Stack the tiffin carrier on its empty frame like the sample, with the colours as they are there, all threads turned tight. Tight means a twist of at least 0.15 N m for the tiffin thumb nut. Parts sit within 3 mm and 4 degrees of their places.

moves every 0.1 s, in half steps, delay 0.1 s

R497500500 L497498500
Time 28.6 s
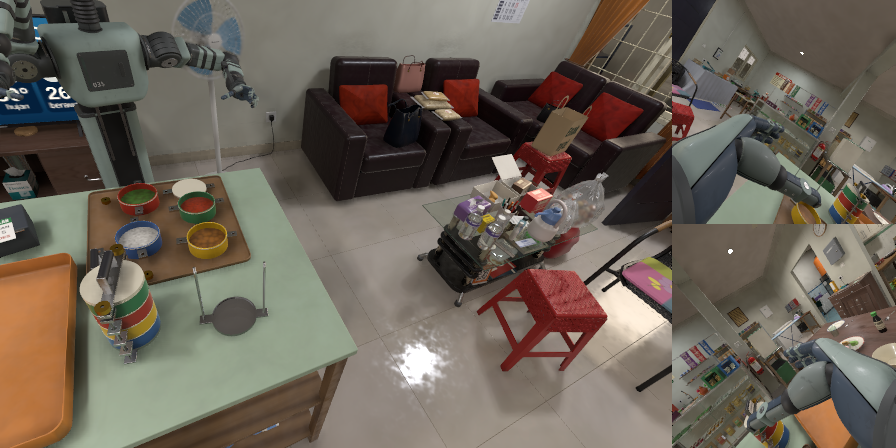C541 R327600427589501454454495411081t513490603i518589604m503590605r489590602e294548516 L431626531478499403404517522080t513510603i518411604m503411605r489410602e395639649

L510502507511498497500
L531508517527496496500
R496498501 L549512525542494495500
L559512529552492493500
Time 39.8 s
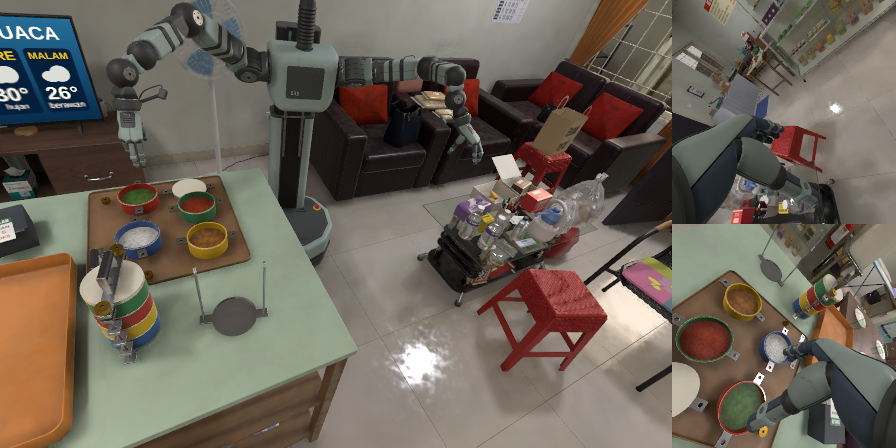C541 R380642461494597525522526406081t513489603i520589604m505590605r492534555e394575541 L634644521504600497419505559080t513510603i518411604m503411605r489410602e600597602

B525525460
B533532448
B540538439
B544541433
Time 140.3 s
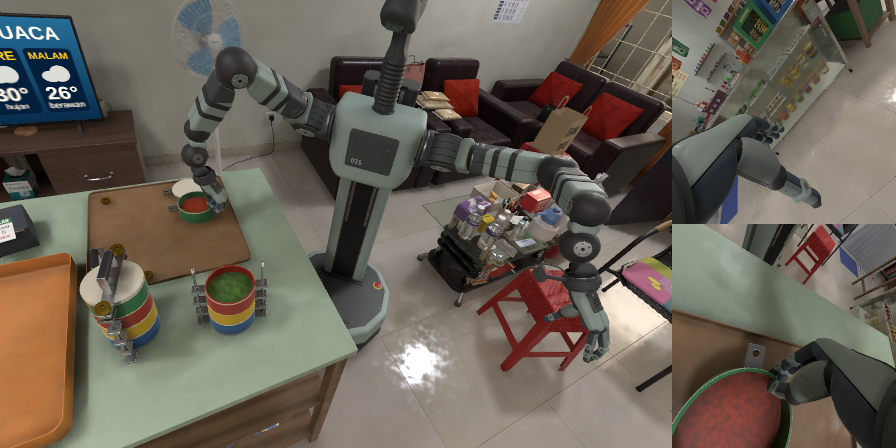C541 R425689462466594506593534486001t513530605i520543606m506544606r492534555e448575462 L644644345502600495455505589080t513510603i518411604m503411605r489410602e652597431

Rt501513494i498492497m499492496r500500498
Rt503521490i497488495m499488494
R501496501t503523489i497488495m499489494r500500497
R500474500t503524489m500489494
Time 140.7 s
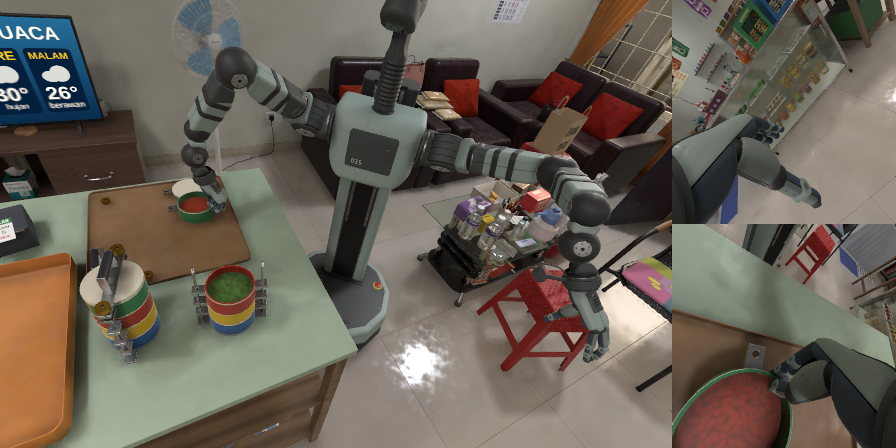C541 R425689463466594506593534486000t512531604i520540605m504541605r492534554e448575462 L644644345502600495455505589080t513510603i518411604m503411605r489410602e652597431

R503448494500502500500i495491496r500500498
R516436470499504501500r500500498
R530432445499504501500r500500498
R540440424500504500500
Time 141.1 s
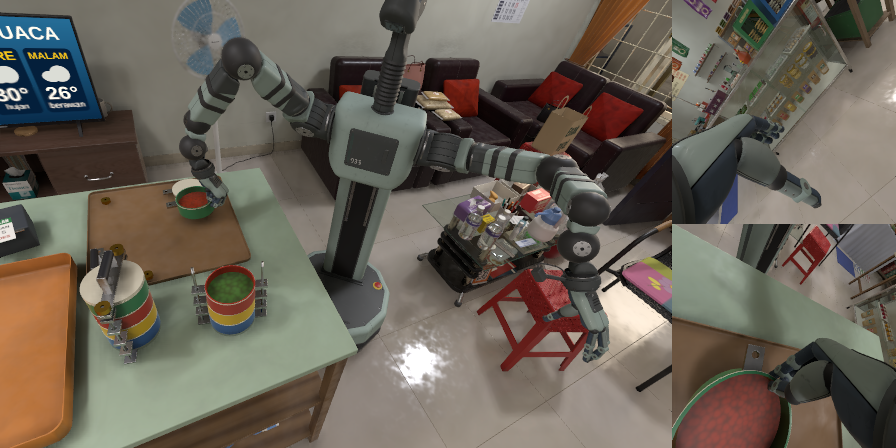C541 R427679458467594506593534484000t512531604i518541605m503540605r492534551e456566465 L644644345502600495455505589080t513510603i518411604m503411605r489410602e652597431

R545450414501504501500i499488495r500500498
R543456413500506503500
R543456413499506501500
R546454413500506500500t502525489r500501499
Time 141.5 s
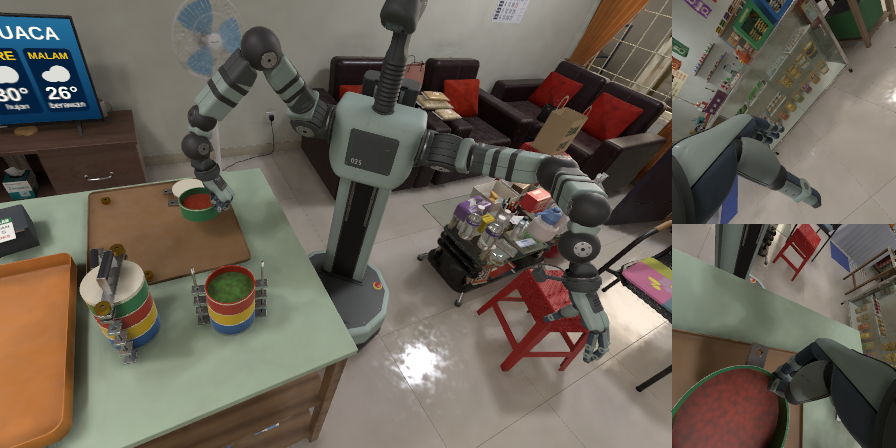C541 R435669441467594507592534481000t512531604i516541605m503540605r492534549e464562464 L644644344502600495455505589080t513510603i518411604m503411605r489410602e652597431

R546454413500506500500
R543454413499506501500
R543454413499506501500
R545454411499506501500t502524489r500501499
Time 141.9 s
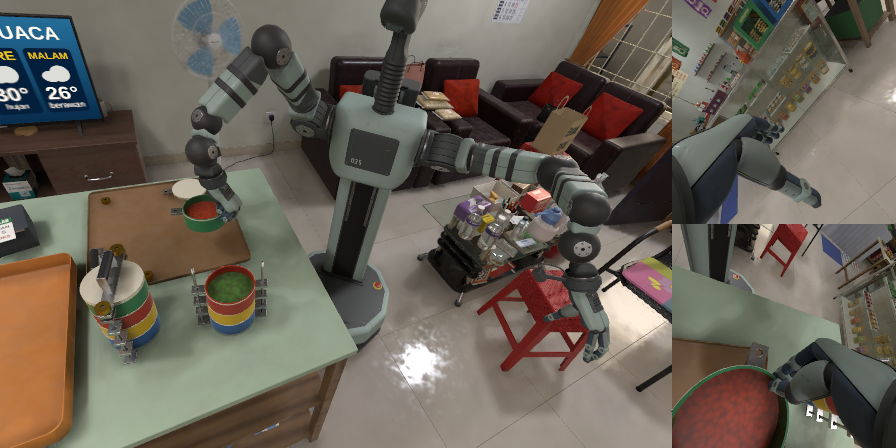C541 R446659421467594509591534477000t512531604i516541605m503540605r492535548e469561462 L644644345502600495455505589080t513510603i518411604m503411605r489410602e652597431

R543456413499506501500
R543456413500506500500
R545454414500506500500
R543454413499506501500t501524489m501491495
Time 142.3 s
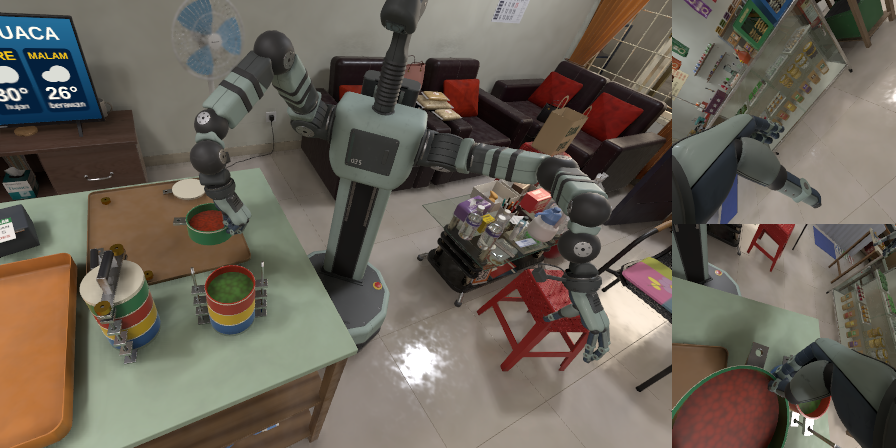C541 R456649401467594510590534473000t512531604i516541605m503540605r492536547e471563458 L644644345502600495455505589080t513510603i518411604m503411605r489410602e652597432

R543454413500504503500
R543456413500506503500
R543456413499506501500
R540458418499504501500
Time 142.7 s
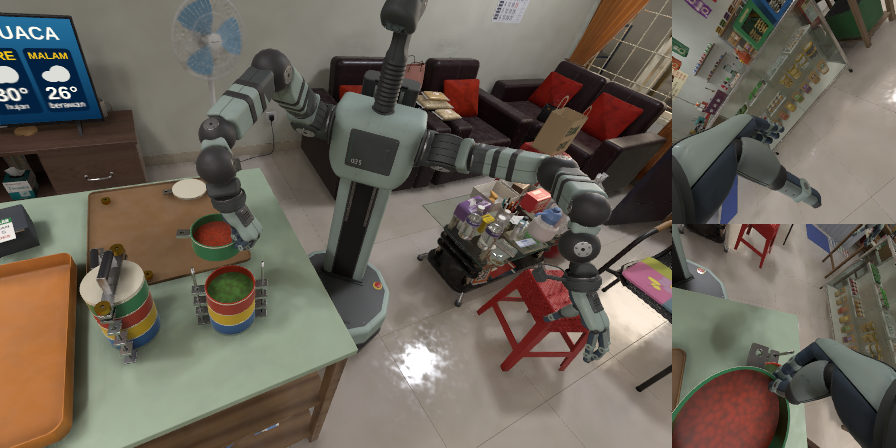C541 R467638378467594512588535468000t511531604i516541605m503540605r492536547e471574447 L644644344502600495455505589080t513510603i518411604m503411605r489410602e652597432

R536466428499504501500
R526488452499504501500t500524489
R513510476
R504520493
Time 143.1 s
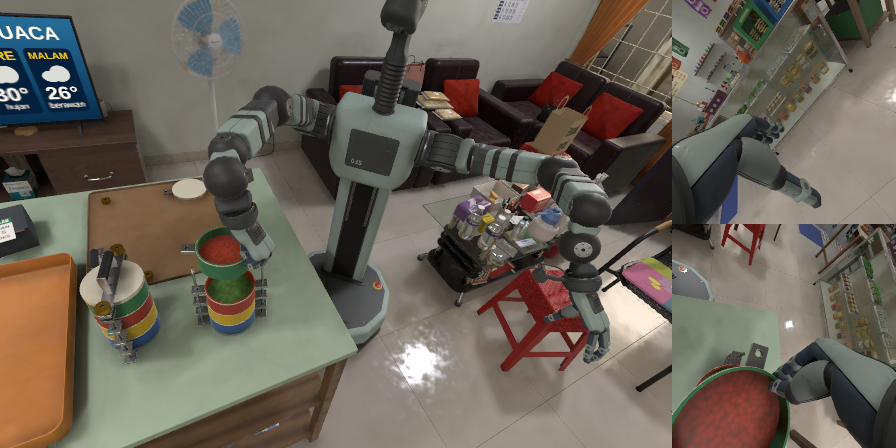C541 R474634365468594513587535466000t511531604i516541605m503540605r492536547e474586438 L644644344502600495455505589080t513510603i518411604m503411605r489410602e652597432

R500522503
R499512504
R499504504
hold
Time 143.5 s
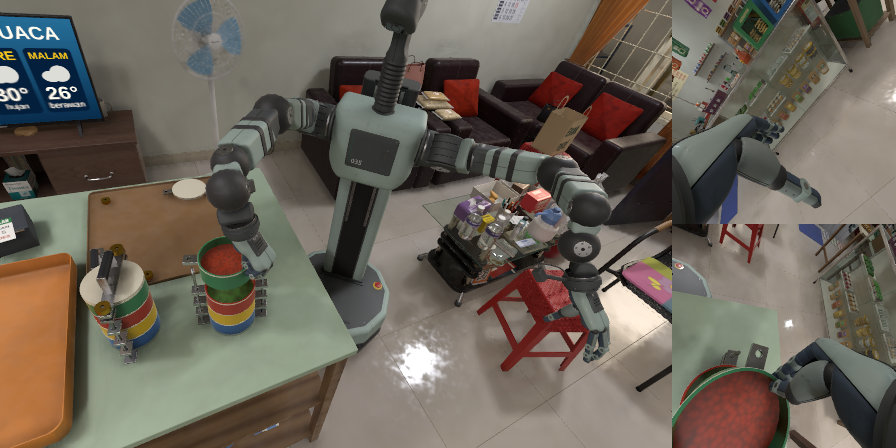C541 R475638363468594512587535466000t510531604i516541605m503540605r492536547e474589437 L644644345502600495455505589080t513510603i518411604m503411605r489410602e652597432

hold
hold
hold
hold
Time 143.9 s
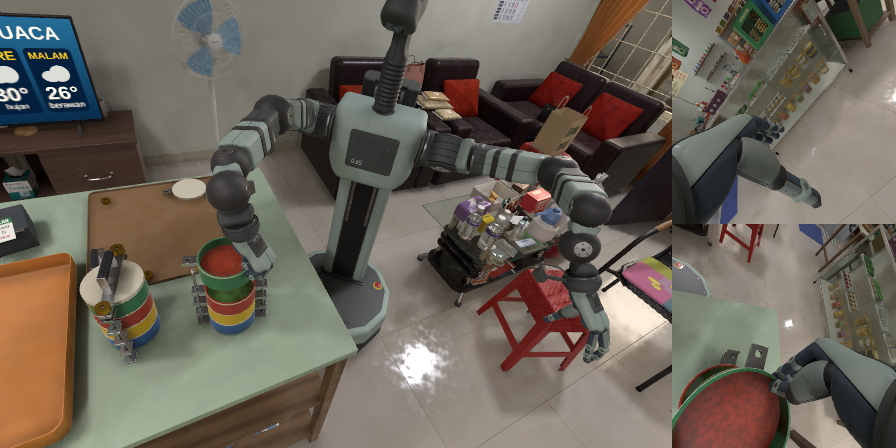C541 R475638363468594512587535466000t510531604i516541605m503540605r492536547e474589437 L644644344502600495455505589080t513510603i518411604m503411605r489410602e652597432

hold
hold
R498496510
Rt500524489
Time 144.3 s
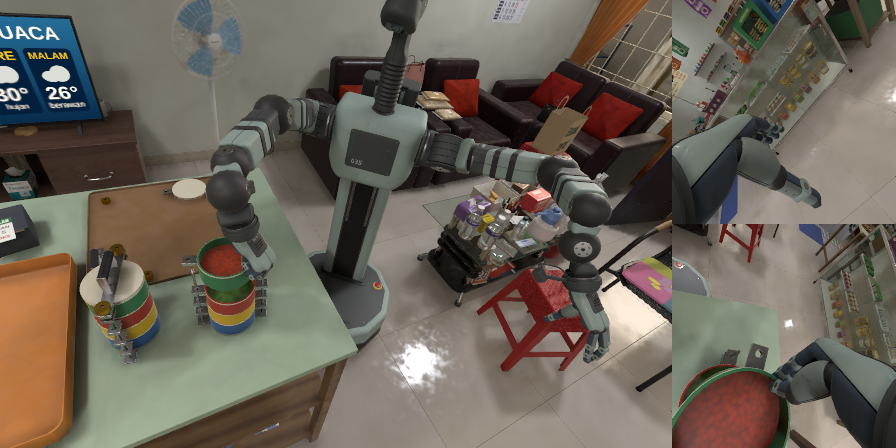C541 R475638363468594512587535466000t510531604i516541605m503540605r492536547e474589437 L644644344502600495455505589080t513510603i518411604m503411605r489410602e652597432

hold
hold
hold
R500500506
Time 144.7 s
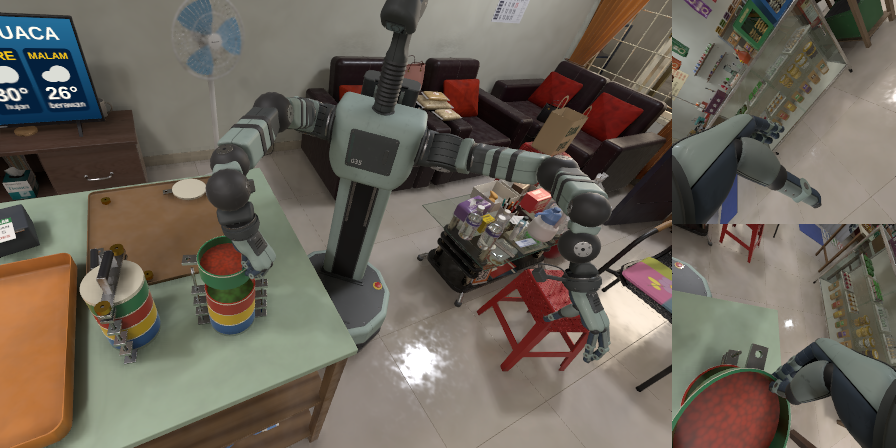C541 R475638364468594512587535465000t510531604i516541605m503540605r492536547e474588437 L644644345502600495455505589080t513510603i518411604m503411605r489410602e652597432

R500502508
R498506513500496503500
R498510516500494503500
R501514516500492503500
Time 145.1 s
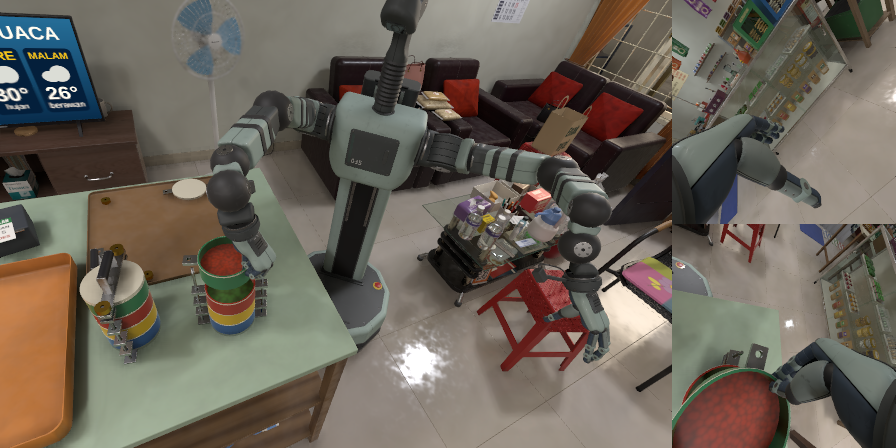C541 R475640365467594512588535467000t510531604i516541605m503541605r492536547e474586438 L644644344502600495455505589080t513510603i518411604m503411605r489410602e652597432

R501514516499492501500t499524488i500489495
R500512517499494501500
R498510516500494503500i500493497
R500506511i500505502m501490494
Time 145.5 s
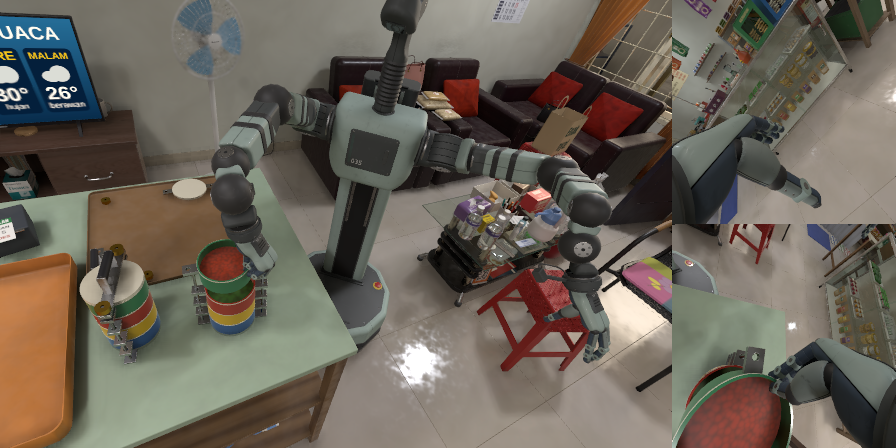C541 R475643367466593510589536471000t508530604i520536603m503541605r492536547e474583439 L644644344502600495455505589080t513510603i518411604m503411605r489410602e652597432

R500504508499498501500t503525489m501488493
R500500506499498501500t504524489i500502501m500487492
Ri498495498m498485491
hold
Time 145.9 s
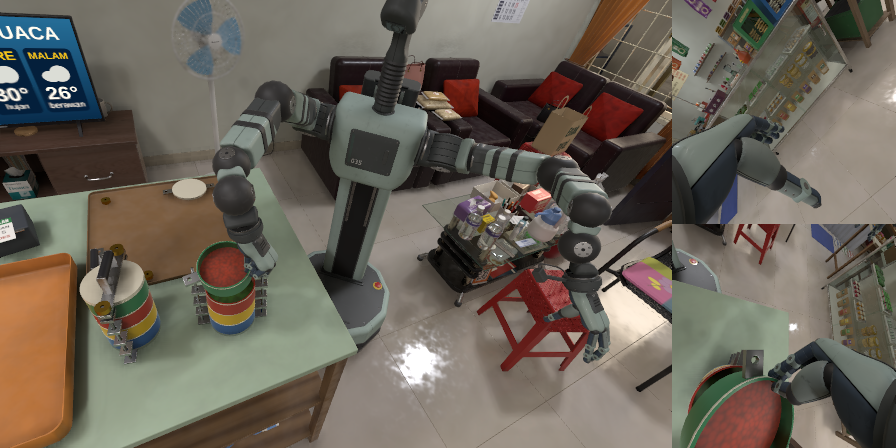C541 R475644368465593508589536473000t508533603i520541605m506544606r492536547e475582440 L644644344502600495455505589080t513510603i518411604m503411605r489410602e652597432

hold
R499498504499504501500
R500498506494508503500t505522490
R500496506489512503500
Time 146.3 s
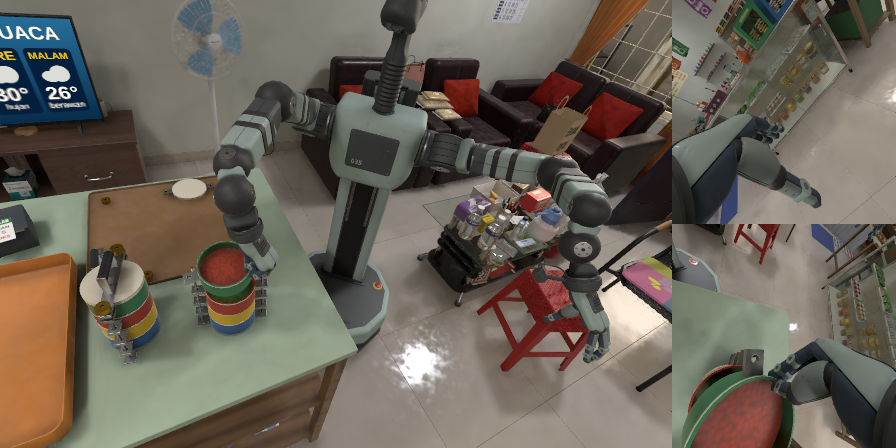C541 R475645368464593508589536472000t508533603i520540605m505544606r492536547e475582440 L644644344502600495455505589080t513510603i518411604m503411605r489410602e652597432

R500496506486516503500
R500496506484520504500e513464521
R500496506482520504500
R499496507482520504500t505523489i498494497
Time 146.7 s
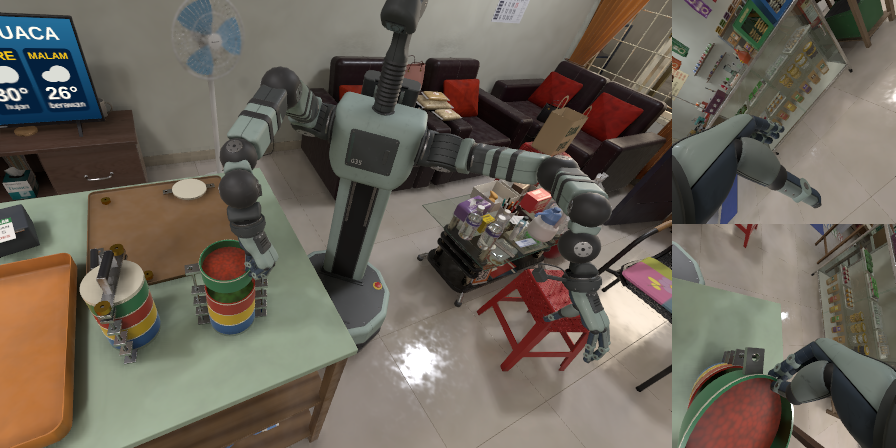C541 R475644368463593502583534456000t509533603i520541605m505543606r492536547e478572446 L644644344502600495455505589080t513510603i518411604m503411605r489410602e652597432

R497496506484518504500
R499496504490514504500
R500496503493508504500
R500496503
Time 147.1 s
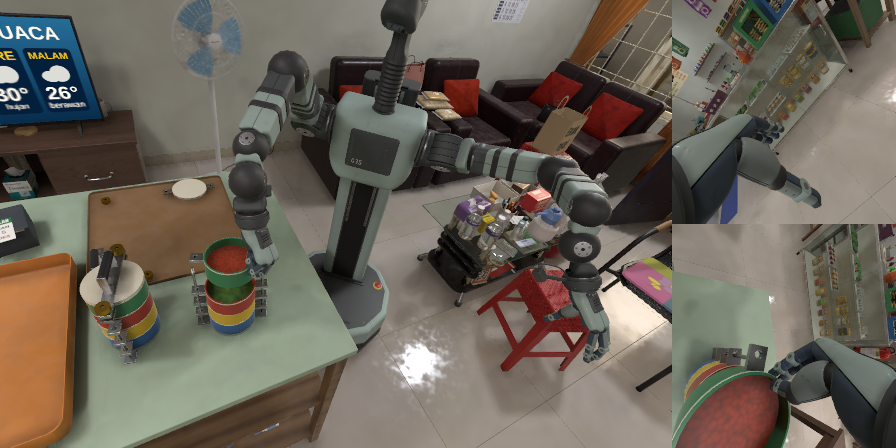C541 R475644368461592498577531444000t510533603i521542605m505543606r492536547e481568449 L644644345502600495455505589080t513510603i518411604m503411605r489410602e652597432

hold
R499498504500500500500t505523489i497492497m499485491
hold
hold
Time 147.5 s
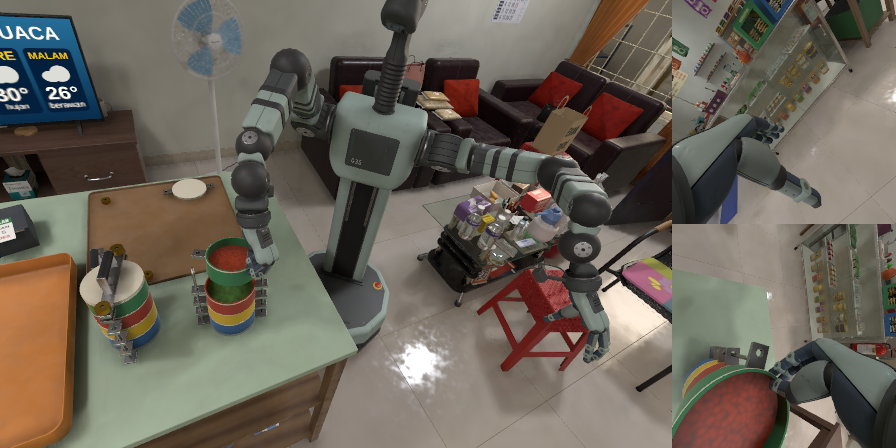C541 R475644368461592496576530442000t511532604i521542605m505543606r492536547e481567450 L644644344502600495455505589080t513510603i518411604m503411605r489410602e652597432

hold
hold
Ri496491496
R500498503
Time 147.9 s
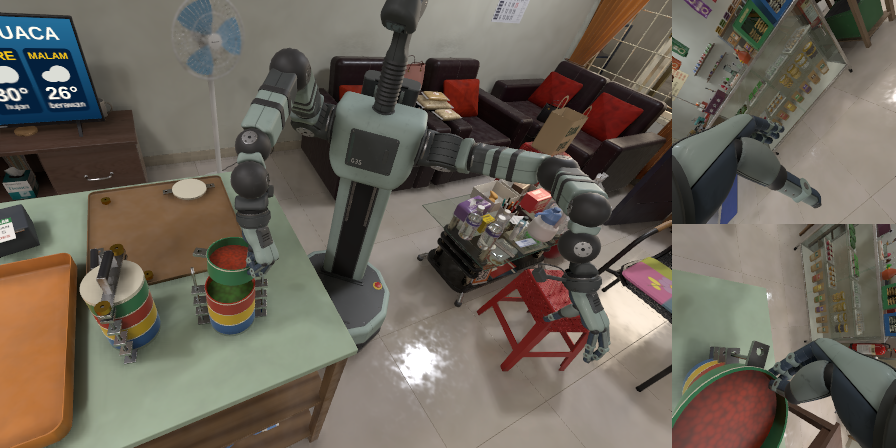C541 R475644368461592496576530442000t512532604i522542606m505542606r492536547e481567450 L644644344502600495455505589080t513510603i518411604m503411605r489410602e652597432

hold
hold
hold
R499498501501496501500
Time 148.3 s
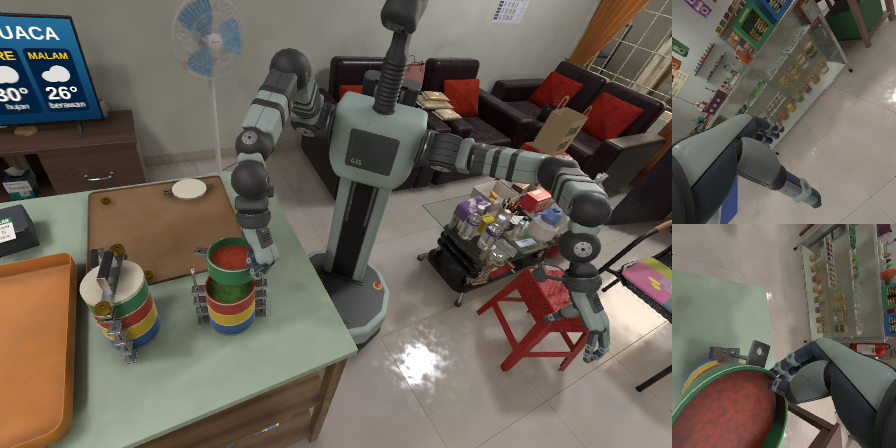C541 R475644368461592496576530442000t512532604i521542605m505542606r492536547e481567450 L644644344502600495455505589080t513510603i518411604m503411605r489410602e652597432

R499498501503494500500
R499498501503492500500
R499496501503488500500
R499496504504486501500
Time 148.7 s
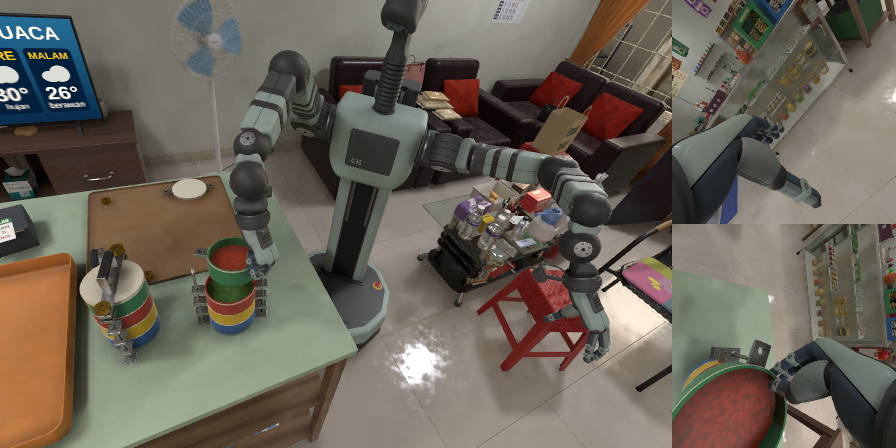C541 R475644368461592496578531446000t512532604i521542606m505542605r492536547e481568449 L644644344502600495455505589080t513510603i518411604m503411605r489410602e652597432

R497496503504484501500t504523489i496490496
R497496503504484501500
R497496503504484501500
R497496503504486501500i497488495m499487491
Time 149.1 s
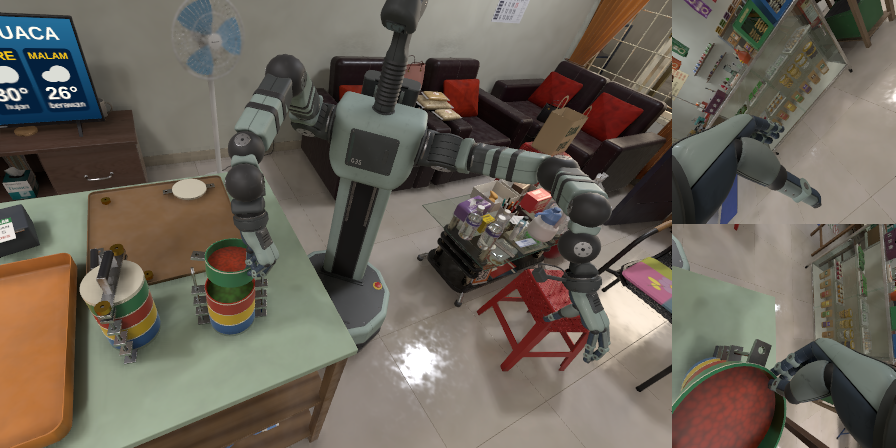C541 R475644368461592494584533458000t513532604i520543606m505541605r492536547e479571447 L644644344502600495455505589080t513510603i518411604m503411605r489410602e652597432

R499498504503488500500
R499498504503490500500
R500496503501492501500
R500496503501496501500t501524489i494490496m499489494
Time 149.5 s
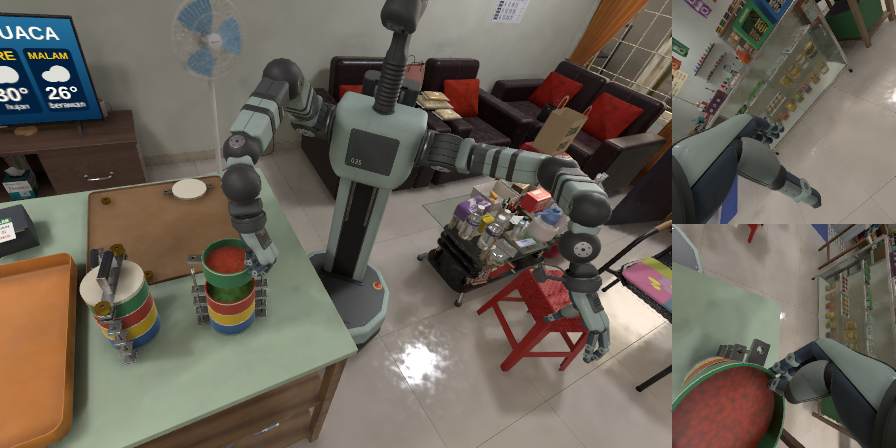C541 R475644368462592493588534466000t514532604i523542605m505540604r492536547e478572446 L644644344502600495455505589080t513510603i518411604m503411605r489410602e652597432

hold
hold
hold
R496502501500500503500
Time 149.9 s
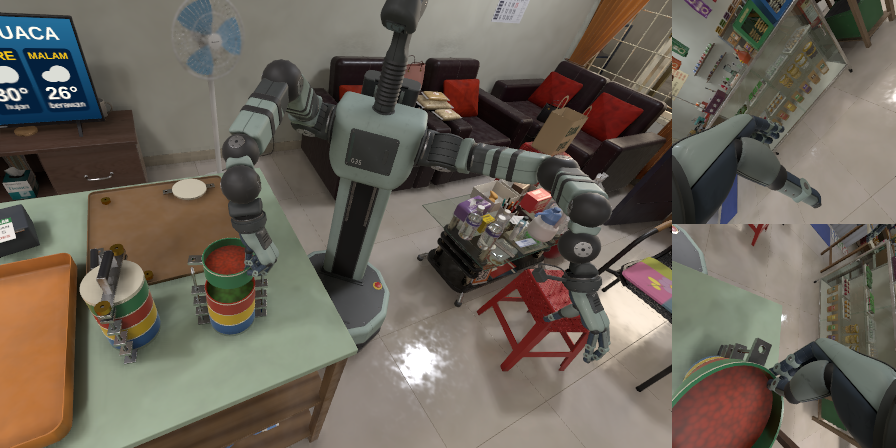C541 R475644368462592493588534467000t514531604i522542605m505540605r492536547e478572446 L644644344502600495455505589080t513510603i518411604m503411605r489410602e652597432

R496504499
R499504499500500503500
R501504501499500504500
R503502503499498504500
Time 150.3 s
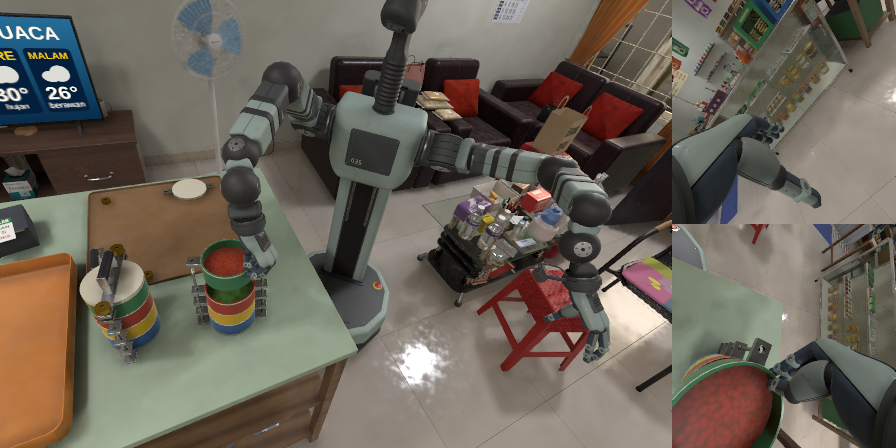C541 R474645367461592493588535467000t514531604i522542605m505540605r492536547e479573445 L644644344502600495455505589080t513510603i518411604m503411605r489410602e652597432

R503502503t501525488i495489495m499491494
R501502501500496503500
R500502503500494503500
R500502503500494503500
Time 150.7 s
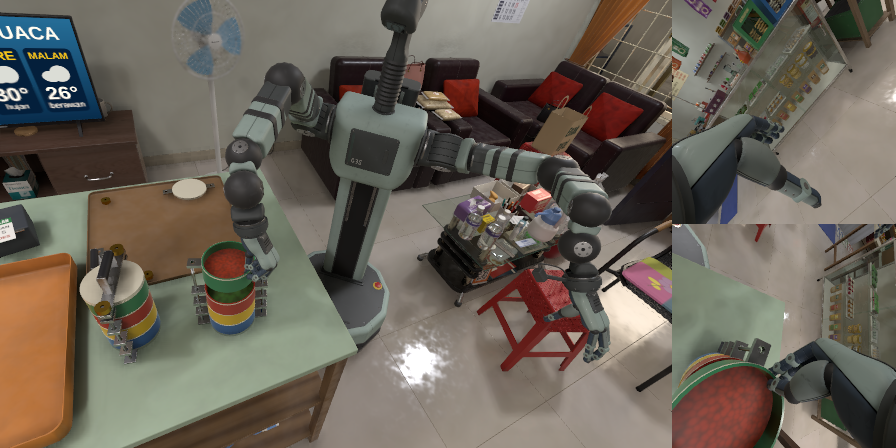C541 R475646366459591491588537469000t514531604i523541605m505540604r492536547e480573444 L644644344502600495455505589080t513510603i518411604m503411605r489410602e652597432

R500502503500496500500
R500500503
R499502504501498499500
R499502504503498497500
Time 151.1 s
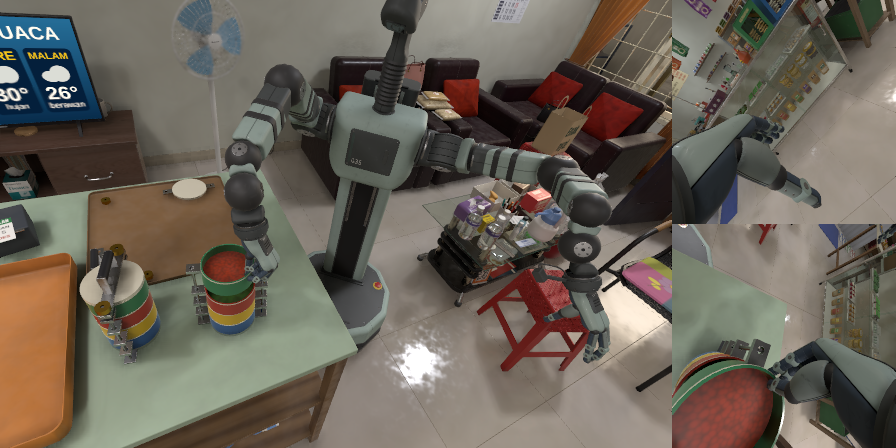C541 R475647366459591490589536471000t514531604i523541605m505540605r492536547e479574444 L644644344502600495455505589080t513510603i518411604m503411605r489410602e652597432

R499502504
Ri493488495
R500498503500500500500
hold
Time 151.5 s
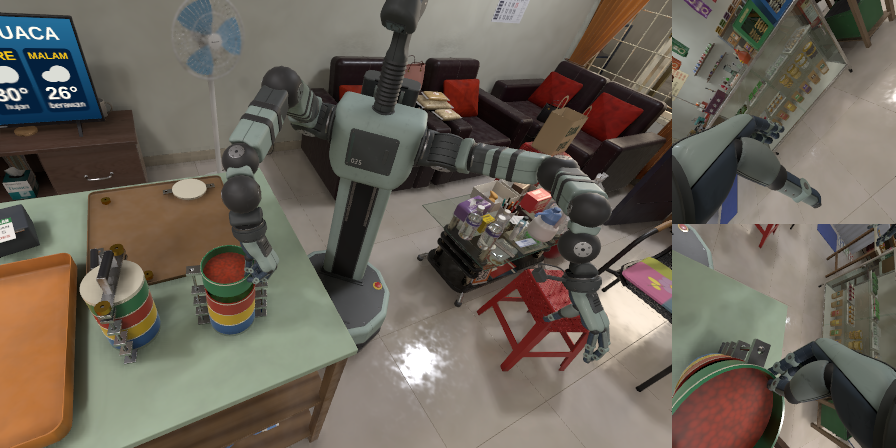C541 R475648366461592491589535472000t514531604i523541605m505540605r492536547e478575444 L644644344502600495455505589080t513510603i518411604m503411605r489410602e652597432

hold
hold
R500516503
R501530504501502501500
R501522504
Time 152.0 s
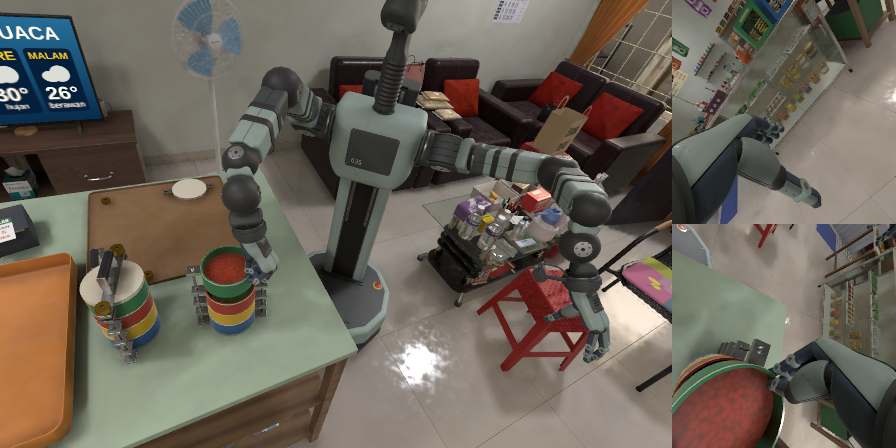C541 R475650366461592491590535472000t514531604i523541605m505540604r492536547e478576443 L644644345502600495455505589080t513510603i518411604m503411605r489410602e652597432

R500506503
R499498504
Ri493488494m499492495
hold
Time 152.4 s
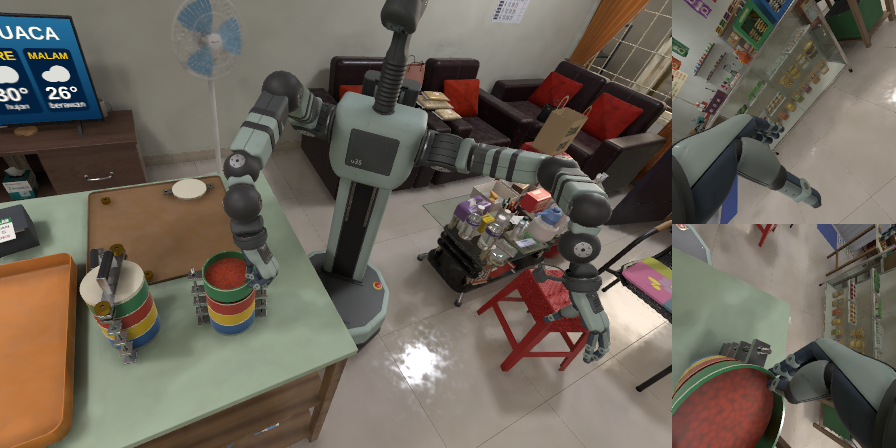C541 R475653366461592492589535472000t514531604i523541605m505540604r492536547e479577442 L644644344502600495455505589080t513510603i518411604m503411605r489410602e652597432

hold
R500498500m498493496
R501500499
R501502501
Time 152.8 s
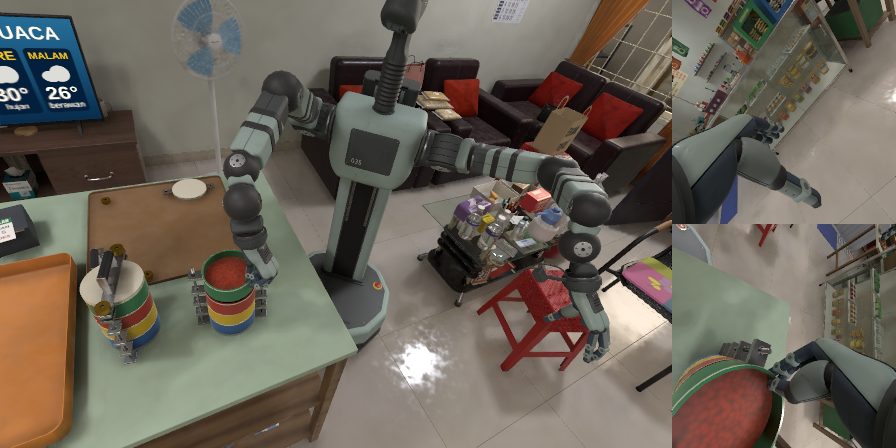C541 R475653366461592492589535472000t514531604i522541605m506541605r492536547e478577442 L644644344502600495455505589080t513510603i518411604m503411605r489410602e652597432

R501502501
R500502500501500501500
R499502501
R500502503500500500500
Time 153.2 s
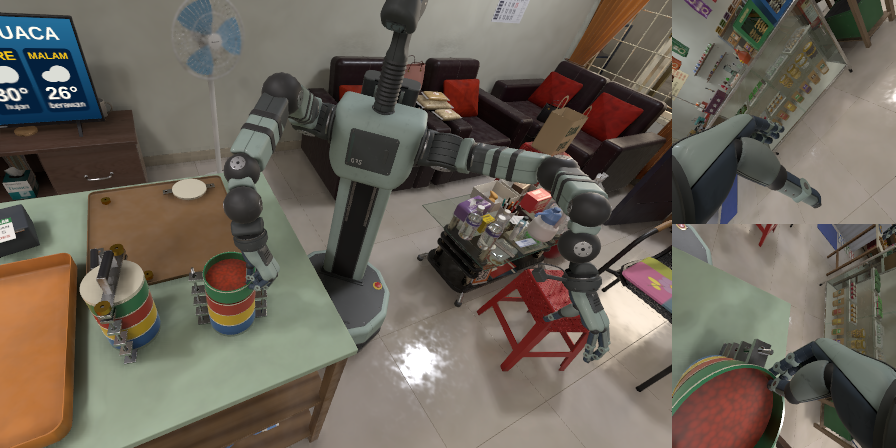C541 R475654366461592492589536472000t513531604i522541605m505540604r492536547e479578441 L644644345502600495455505589080t513510603i518411604m503411605r489410602e652597432

R500502503t502526487i493486493m499492496
R500502503
R500502503
Rt501525487i495487494m499493496
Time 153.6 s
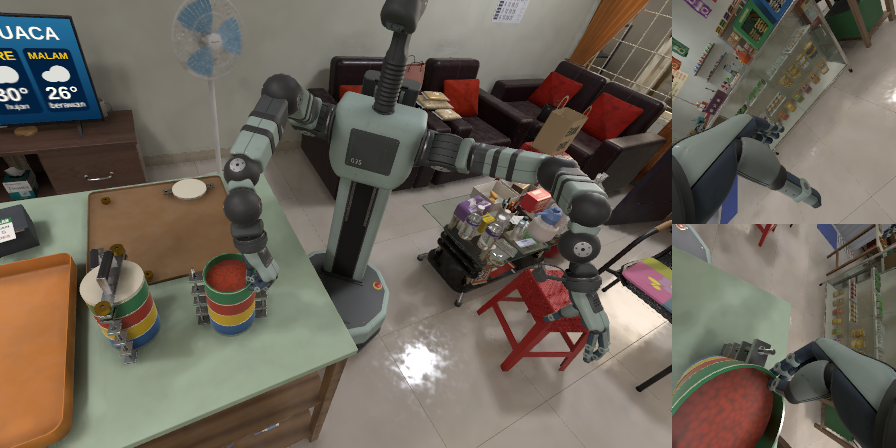C541 R475655366461592492589535471000t514531604i521541605m506540605r492536547e478578441 L644644344502600495455505589080t513510603i518411604m503411605r489410602e652597432

hold
hold
R499500504t500514495i497494497m499496498
R499500504500498500500t500501500i499500500m499500500
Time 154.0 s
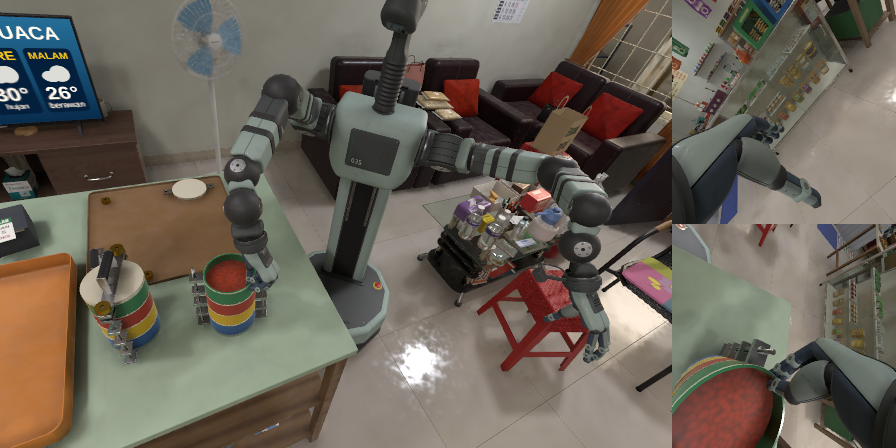C541 R476655366461592492589535472000t514530604i521541605m507540605r492536547e479578441 L644644345502600495455505589080t513510603i518411604m503411605r489410602e652597432

Rt499500500i500501500m500501500
R499500501500502500500t500500499i500501500
R499500501500502500500t500500499i500501500m500502500
R499498501500498500500i500501500m500502500
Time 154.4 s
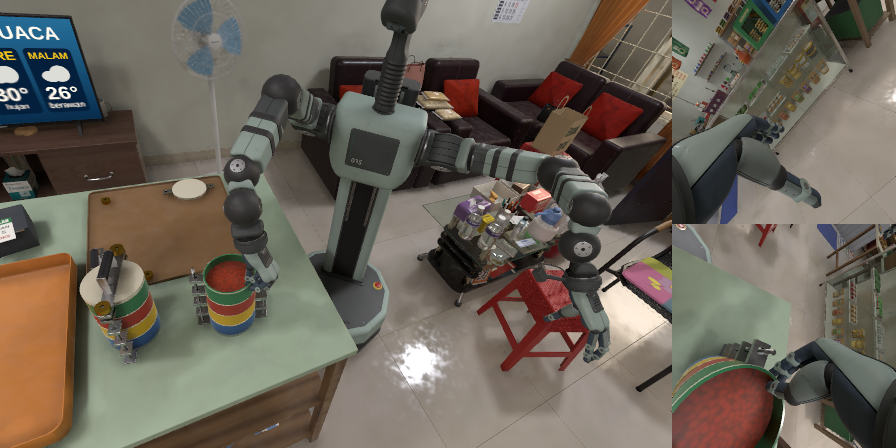C541 R476655366461592492589535471001t514528604i521543605m507541605r492536547e478578441 L644644345502600495455505589080t513510603i518411604m503411605r489410602e652597432

Rt500496500i500506500m500505500
R499494504500502500500t499492500i500513500m500511500r500499504
R499480504t499489500i500511500m500514501r500498505
R500464503t499490500i499512500m499513501r500498506
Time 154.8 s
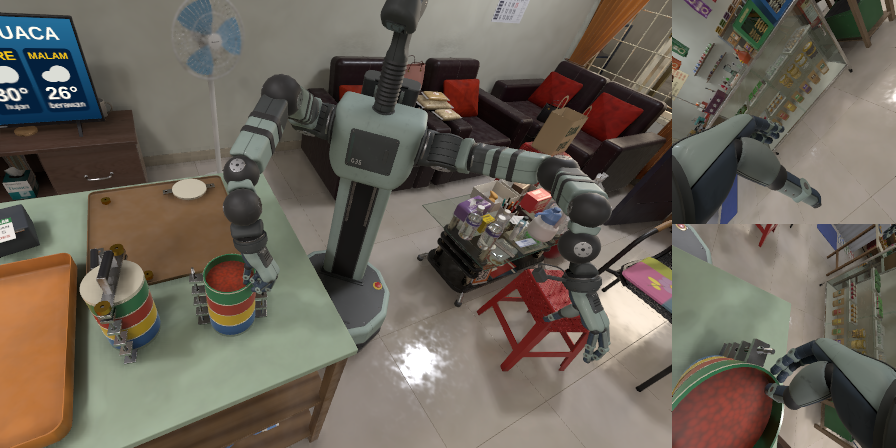C541 R476654366461592493589535472015t513523604i521551605m506549604r492535549e478578441 L644644344502600495455505589080t513510603i518411604m503411605r489410602e652597432

R499450504t500495500r500499505
R499446504t500499500
R497454503t500502500
R499466501
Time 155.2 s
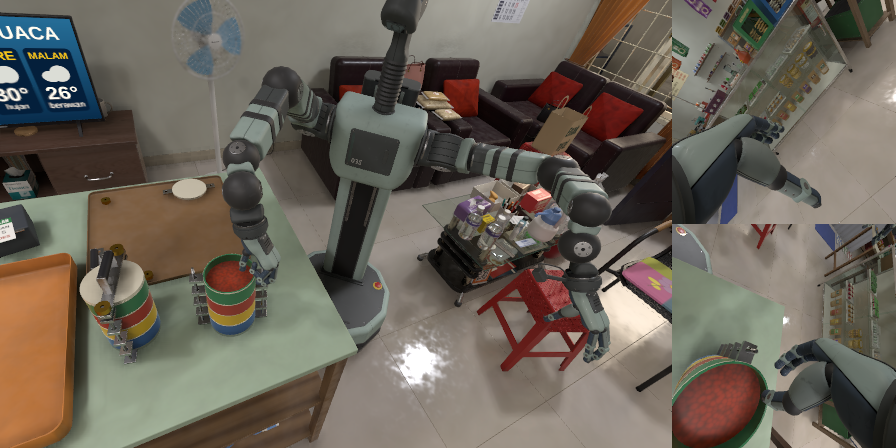C541 R476644366461592492589535471031t513516604i520560605m506559605r492534555e478575443 L644644345502600495455505589080t513510603i518411604m503411605r489410602e652597432

R500480503
hold
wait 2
Ri500501500
Rt500494502i499508502m499493495
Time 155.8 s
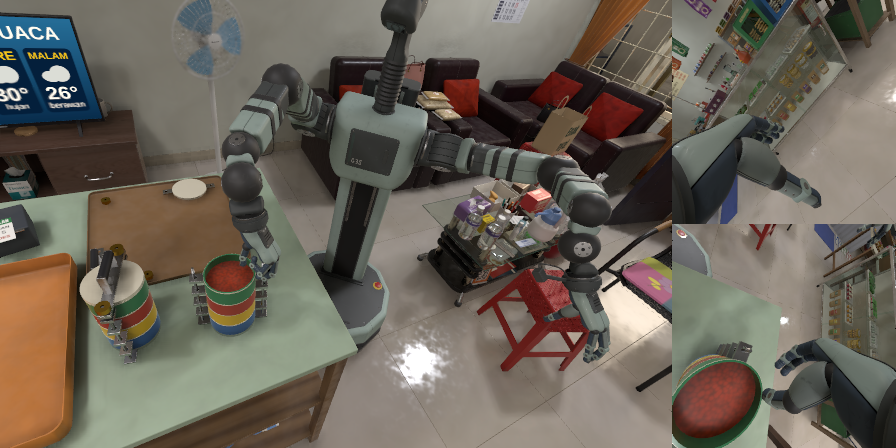C541 R476641366461592493589535471029t513518604i520560605m505560605r492534555e478574444 L644644344502600495455505589080t513510603i518411604m503411605r489410602e652597432

Rt500483501i497519501m499481481
Rt500476500i496524499m500478466
Rt500478498i495520497m499486467
Rm501496478
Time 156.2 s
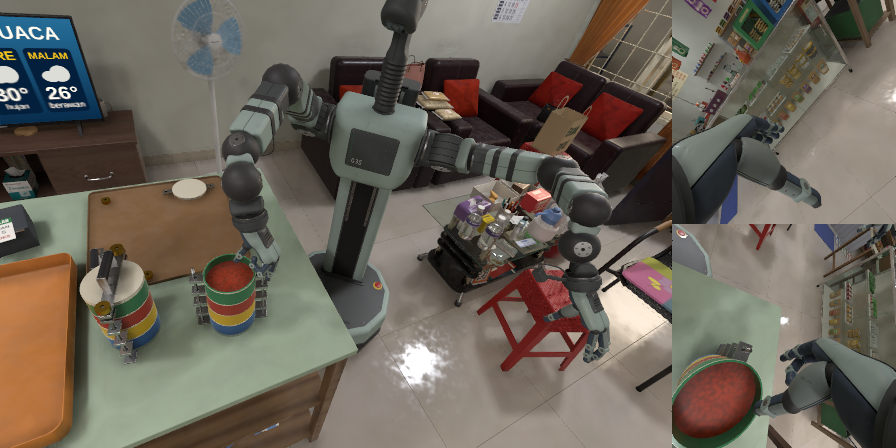C541 R476641366461592493589535471049t512499606i517582606m504538579r492534555e478574444 L644644345502600495455505589080t513510603i518411604m503411605r489410602e652597432

Ri497504498m501499492
Rm501500496
hold
hold
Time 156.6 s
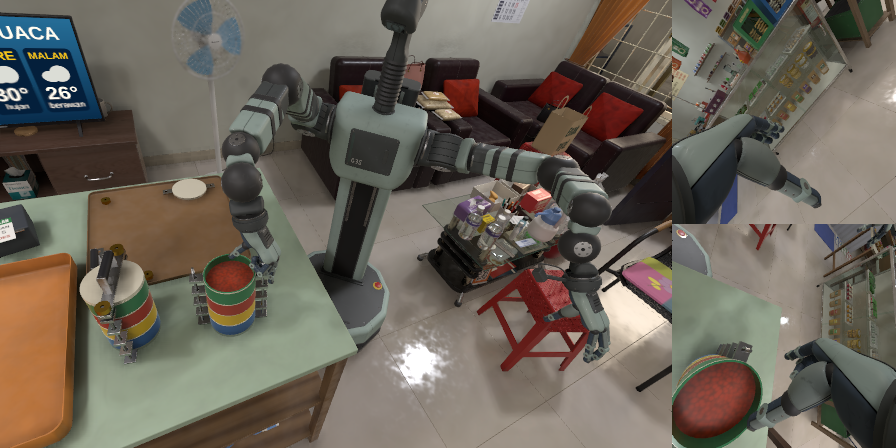C541 R476641366461592493589535471058t513490603i513586605m505536564r492534555e478574444 L644644345502600495455505589080t513510603i518411604m503411605r489410602e652597432

hold
Lm500501500
Li498500500m500513500r500507501
Li497500500m500540488r500532497
Li496500500m501546471r501553476
Li497500500m502535461r502546460
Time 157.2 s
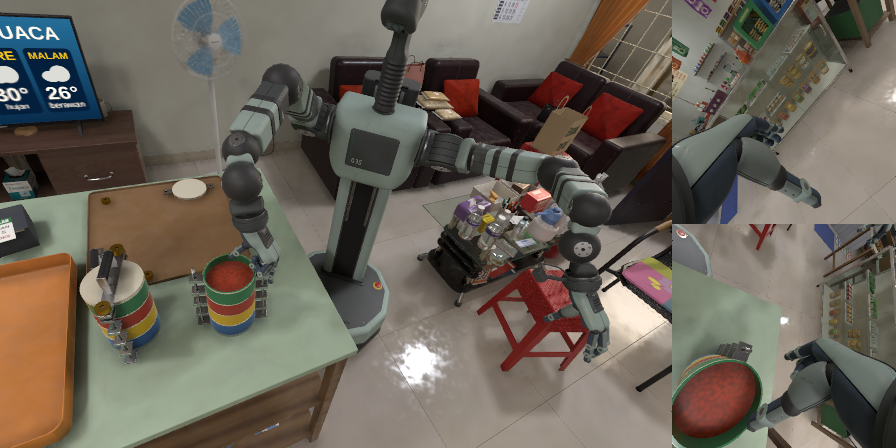C541 R476641366461592493589535471059t512490603i513586605m506537563r492534555e478574444 L644644345502600495455505589072t513510603i515411604m503439600r490432602e652597432

Lm502515470r501522459
hold
Lm500501495
Lm500500498r500500497
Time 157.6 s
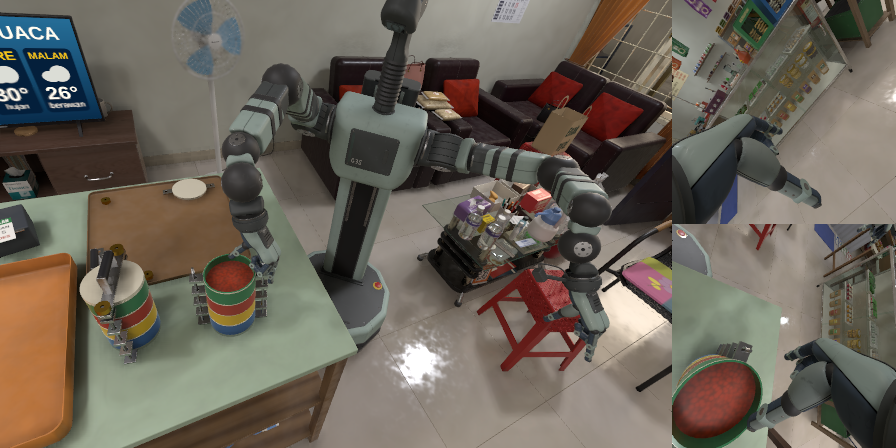C541 R476641366461592493589535471059t512490603i513586605m506537563r492534555e478574444 L644644345502600495455505589061t513511603i513411604m505463564r491466559e652597432

hold
hold
B499498496
B496494483
B492489466
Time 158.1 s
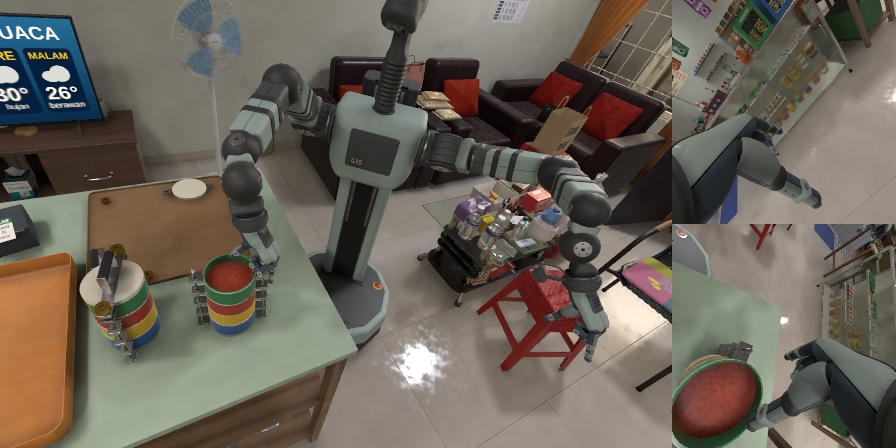C541 R475641366461592493589535471059t512490603i513586605m506537563r492534555e477574445 L643644344502600495456505590061t513511603i513411604m505463563r491466556e651597431

B487484451
B485480441
R496498507 B484478437
B484479439
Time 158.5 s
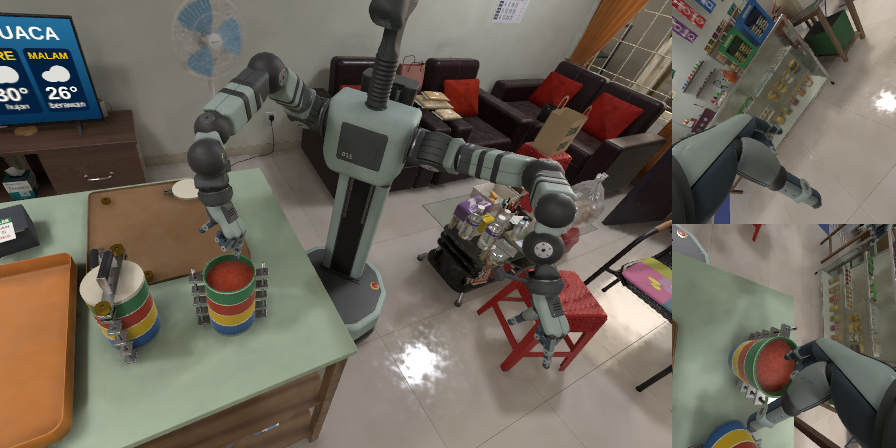C541 R451641385461592498584535459059t512490603i513586605m506537563r492534555e464574462 L615644339502600495469505595061t513511603i513411604m505463563r491466556e635597425

B486482447
B490487460
B494493477
B498497489
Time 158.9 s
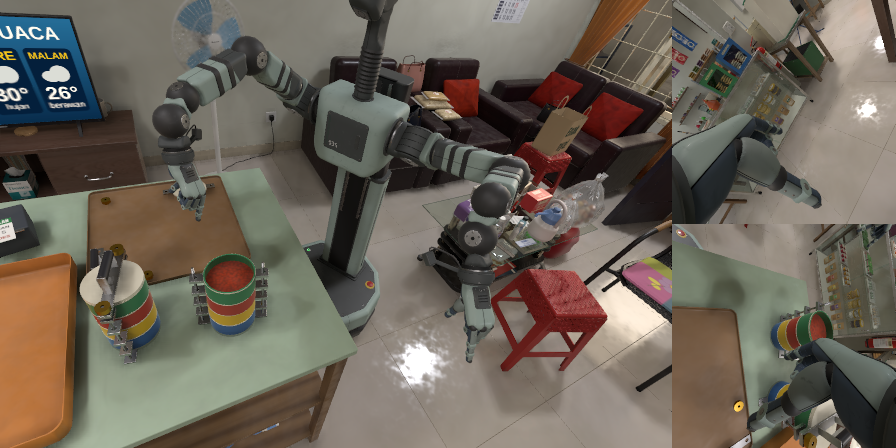C541 R426641411461592504576535446059t512490603i513586605m506537563r492534555e452574485 L580644340501600495485506599061t513511603i513411604m505463563r491466556e614597420

B499495486
B497488470
B494481453
B492476442
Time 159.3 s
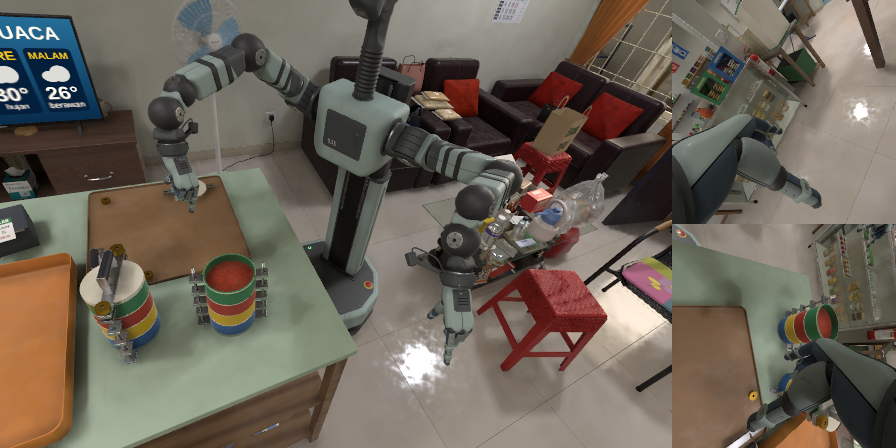C541 R419641418461592507573536442059t512490603i513586605m506537563r492534555e448574492 L569646338500600496490504599061t513511603i513411604m505463563r491466556e606597418

B491474438
B491475439
B493478446
B495484458
